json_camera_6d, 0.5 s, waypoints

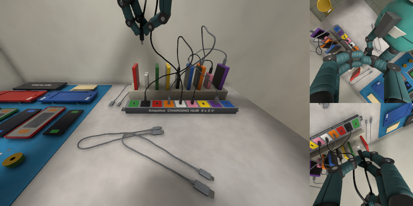R -26 -174 239, -19 34 92, -91 -41 -4, 0, tips 0 -7 144, 12 10 147, -12 -3 143. L -3 -243 221, 31 90 31, -70 44 -56, 0, tips 0 6 130, 12 -4 131, -12 -3 131. Base. Head 0 33. Camera 260, 0 -84 -54
{"right": {"position": [-0.026, -0.174, 0.239], "rotation": [-0.360, 0.846, -0.392, -0.913, -0.406, -0.039], "gripper": 0.000, "thumb": [0.000, -0.007, 0.144], "index": [0.012, 0.010, 0.147], "middle": [-0.012, -0.003, 0.143]}, "left": {"position": [-0.003, -0.243, 0.221], "rotation": [0.639, 0.043, -0.768, -0.704, 0.436, -0.561], "gripper": 0.000, "thumb": [0.000, 0.006, 0.130], "index": [0.012, -0.004, 0.131], "middle": [-0.012, -0.003, 0.131]}, "base": [0.000, 0.000, 0.000], "head": [-0.001, 0.576]}

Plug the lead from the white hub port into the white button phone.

{"right": {"position": [-0.026, -0.174, 0.239], "rotation": [-0.360, 0.847, -0.392, -0.913, -0.406, -0.039], "gripper": 0.000, "thumb": [0.000, 0.021, 0.125], "index": [0.012, -0.017, 0.133], "middle": [-0.012, -0.020, 0.132]}, "left": {"position": [-0.003, -0.243, 0.220], "rotation": [0.639, 0.043, -0.768, -0.704, 0.436, -0.561], "gripper": 0.016, "thumb": [0.000, 0.017, 0.129], "index": [0.012, -0.016, 0.130], "middle": [-0.012, -0.016, 0.130]}, "base": [0.000, 0.000, 0.000], "head": [-0.002, 0.575]}
